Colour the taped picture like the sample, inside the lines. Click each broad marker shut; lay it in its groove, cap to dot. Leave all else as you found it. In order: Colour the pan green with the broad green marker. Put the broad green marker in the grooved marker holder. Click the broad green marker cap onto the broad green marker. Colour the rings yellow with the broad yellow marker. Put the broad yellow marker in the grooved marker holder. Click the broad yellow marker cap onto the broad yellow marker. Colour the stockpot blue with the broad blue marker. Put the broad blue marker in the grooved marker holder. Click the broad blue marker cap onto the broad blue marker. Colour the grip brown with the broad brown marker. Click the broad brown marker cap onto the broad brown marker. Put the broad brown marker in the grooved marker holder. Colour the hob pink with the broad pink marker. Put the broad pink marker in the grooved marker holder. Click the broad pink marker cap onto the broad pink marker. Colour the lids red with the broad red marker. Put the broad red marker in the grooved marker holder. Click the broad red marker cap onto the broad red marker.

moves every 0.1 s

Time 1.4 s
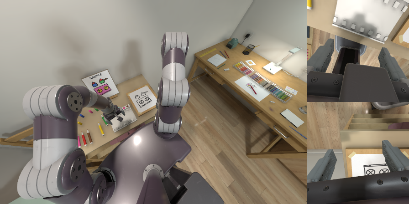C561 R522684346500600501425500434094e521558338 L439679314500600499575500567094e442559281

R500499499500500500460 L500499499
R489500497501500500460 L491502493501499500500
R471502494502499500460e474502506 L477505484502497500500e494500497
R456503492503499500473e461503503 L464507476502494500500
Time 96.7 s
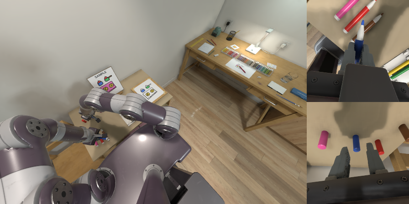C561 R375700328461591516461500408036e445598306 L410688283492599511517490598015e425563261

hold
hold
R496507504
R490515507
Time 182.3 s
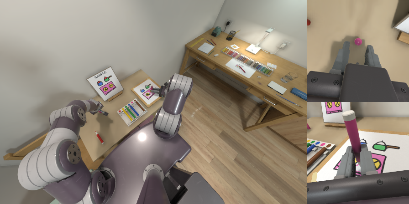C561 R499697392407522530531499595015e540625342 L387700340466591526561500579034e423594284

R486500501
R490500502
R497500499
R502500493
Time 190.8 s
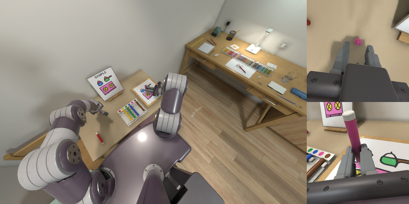C561 R486697395407521530530500595015e532625344 L387700340466591526561500579034e424594284

R513500503
R513500500
R512500497
R511500493
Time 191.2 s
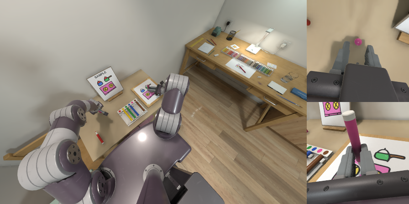C561 R492697395407522530531500595015e535625344 L387700340466591526561500579034e424594283

R509500489
R507500487
R505500486
R503500485
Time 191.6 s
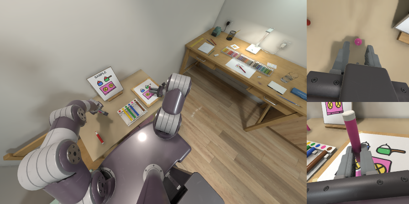C561 R495697391407522530531499595015e538624342 L387700340466591526561500579034e424594284

R500500487
R497500490
R497500494
hold
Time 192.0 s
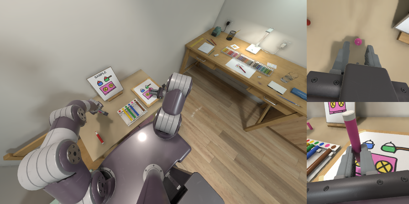C561 R495697388407522530531499595015e538623340 L387700340466591526561500579034e424594284

hold
R497500497
R494500495
R492500492
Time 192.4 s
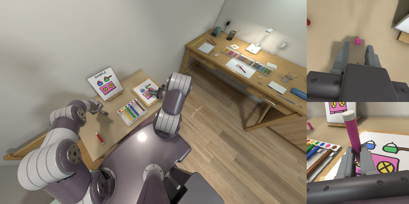C561 R494697387407522530531499595015e537622340 L387700340466591526561500579034e423594284

R492500491
R492500491
R490500493
R489500495
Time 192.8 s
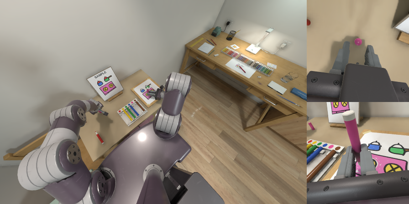C561 R490697384407522530531499595015e535621340 L387700340466591526561500579034e424594284

R489500498
R489500501
R489500503
R490500505
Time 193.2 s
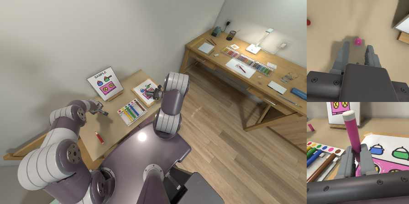C561 R486697385407522530531500595015e533621340 L387700340466591526561500579034e424594284

R492500507
R494500508
R496500509
R499500510
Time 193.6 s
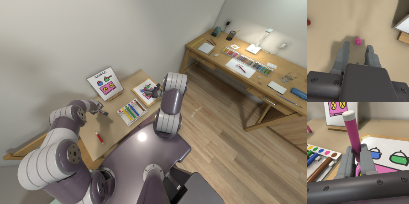C561 R483697390407522530530500595015e531622342 L387700340466591526561500579034e424594284

R501500510
R504500508
R506500507
R508500506
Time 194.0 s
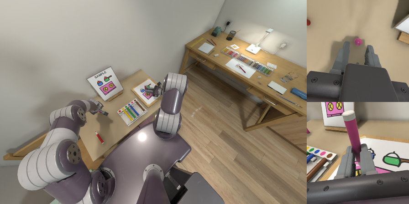C561 R485697393407521530530500595015e532624343 L387700340466591526561500579034e424594284

R510500505
R510500503
R510500502
R511500499
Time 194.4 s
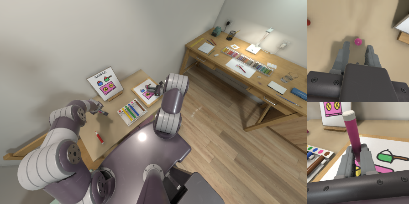C561 R490697395407521530531500595015e534625344 L387700340466591526561500579034e424594284

R511500497
R509500494
R507500492
R506500490
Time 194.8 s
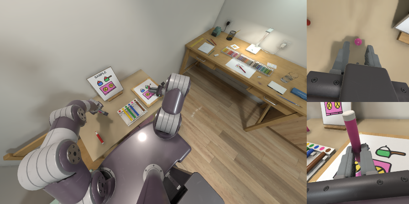C561 R493697393407522530531499595015e537624343 L387700340466591526561500579034e424594284

R504500488
R502500488
R501500488
R498500489
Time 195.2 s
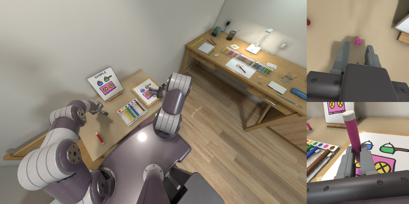C561 R494697388407522530531499595015e538623341 L387700340466591526561500579034e424594284

R495500489
R495500488
R496500488
R498500487
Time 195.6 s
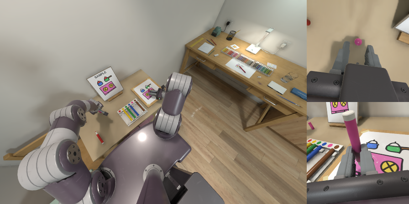C561 R493697384407522530531499595015e537622340 L387700340466591526561500579034e424594284

R498500486
R494500488
R491501492
R493501494
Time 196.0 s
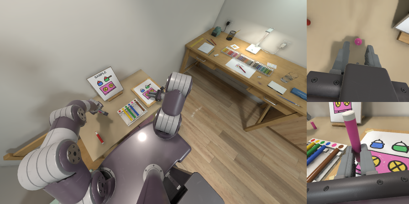C561 R491697381407522530531499595015e536621339 L387700340466591526561500579034e424594284

R498500495
R501500497
R502500499
R497500502
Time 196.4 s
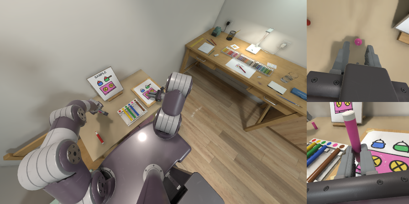C561 R491697381407521530531500595015e537621338 L387700340466591526561500579034e424594284

R491500504
R487500505
R487500505
R488500506
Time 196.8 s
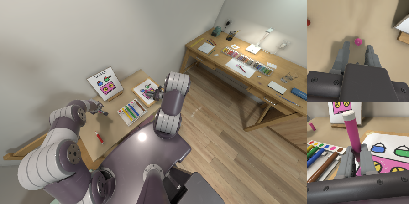C561 R487697383407522530530500595015e533621340 L387700340466591526561500579034e424594284

R489500507
R490500508
R491500508
R492500509
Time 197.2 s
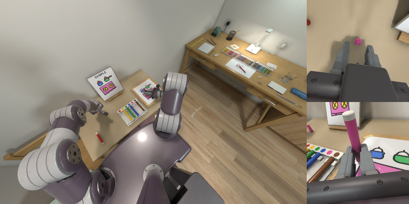C561 R482697387407522530530500595015e530622341 L387700340466591526561500579034e424594284

R493500510
R497500509
R500500507
R501500501
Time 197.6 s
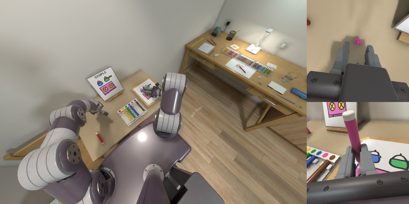C561 R481697391407522530530500595015e529623343 L387700340466591526561500579034e424594284

R502500498
R500500496
R498500495
R497500495
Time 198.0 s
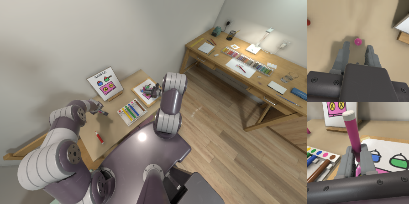C561 R481697390407522530531499595015e529622342 L387700340466591526561500579034e424594284

hold
hold
hold
R498500500
R498500501
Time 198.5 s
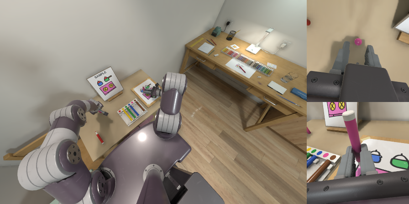C561 R481697390407522530531500595015e529622343 L387700340466591526561500579034e424594284

R502500504
R507500506
R510500508
R511500508
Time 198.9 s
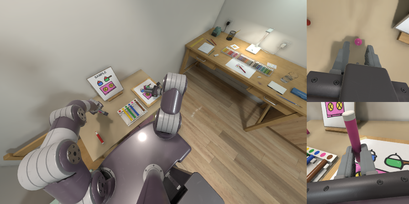C561 R483697393407521530530500595015e531624344 L387700340466591526561500579034e424594284

R511500507
R510500507
R508500506
R508500505
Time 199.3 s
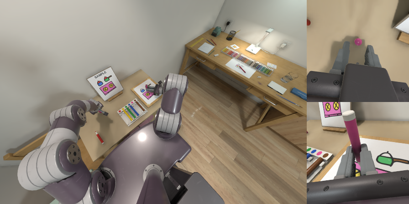C561 R488697396407521530530500595015e533625345 L387700340466591526561500579034e424594284

R508500502
R510500499
R511500497
R511500496
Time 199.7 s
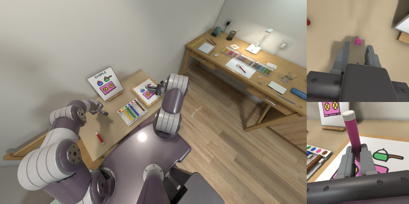C561 R492697396407521530531500595015e535626344 L387700340466591526561500579034e424594284

R509500494
R507500491
R506500491
R505499492
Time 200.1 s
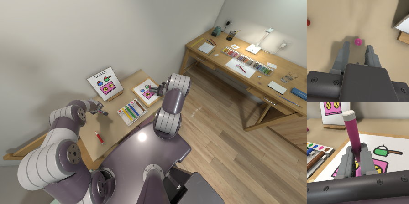C561 R495697394407522530531500595015e538625343 L387700340466591526561500579034e424594284

R503495495
R501491497
R500492498
hold
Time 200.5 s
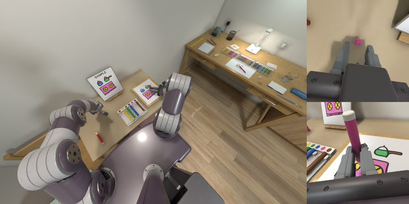C561 R495694393407522530531500595015e538622343 L387700340466591526561500579034e424594283

hold
hold
R499498494
R497498488
R496498482
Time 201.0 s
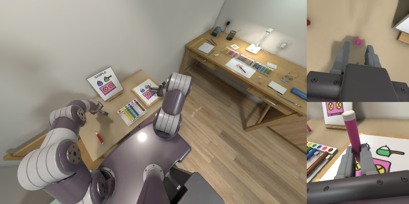C561 R495694390407522530531500595015e538621341 L387700340466591526561500579034e424594283

R495499477
R495500474e498497488
R495501475e498499492 Le502505496
R496502480e499499494
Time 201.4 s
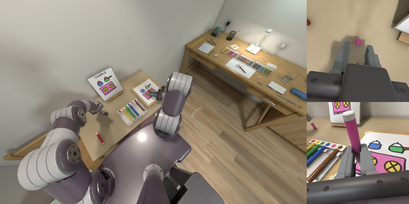C561 R493695381407522530531500595015e537619338 L387700340466591526561500579034e424595283

R497503486e499501496
R499503493e500504497 Le500499501
R499505496
R499502498
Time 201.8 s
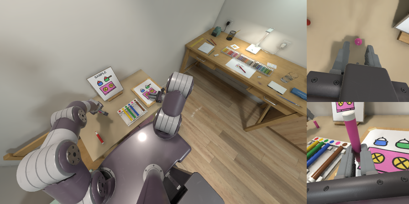C561 R492697377407522530531500595015e537620336 L387700340466591526561500579034e424595283

R498500498
R497498498
R498496499
R496494502
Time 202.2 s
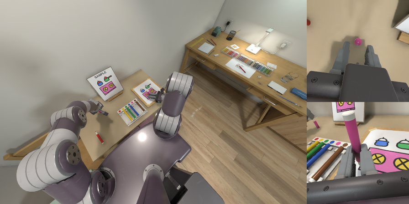C561 R491696377407522530531500595015e537619336 L387700340466591526561500579034e424595283

R493495505
R489497508
R486498511
R484498513
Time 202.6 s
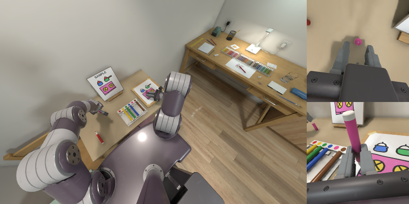C561 R488695380407522530530500595015e533619338 L387700340466591526561500579034e424595283

R484499512
R487500509
R492501506
R496503502
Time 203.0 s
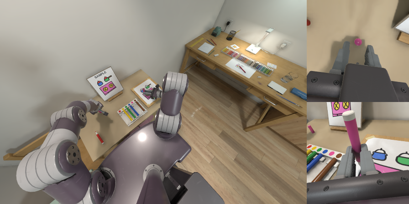C561 R482695385407522530530500595015e530620340 L387700340466591526561500579034e424595282

R499504500
R499502500
R499500501
R498500501
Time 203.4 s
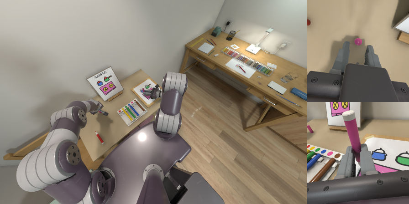C561 R481697387407522530531500595015e529622341 L387700340466591526561500579034e424595283

R498500501
R498498500
R498496499
R497495500
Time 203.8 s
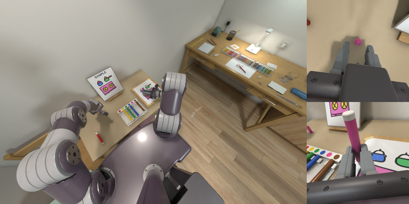C561 R480696387407522530531500595015e529621340 L387700340466591526561500579034e424595282

R496497502
R497501502
R499504501
R502502501
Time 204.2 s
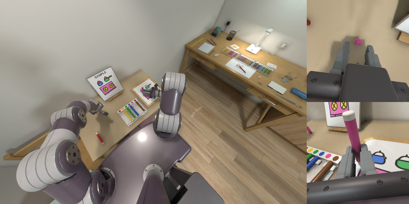C561 R479697388407522530531500595015e528622341 L387700340466591526561500579034e424595282

R503500501
R502498500
R501496500
R499495500
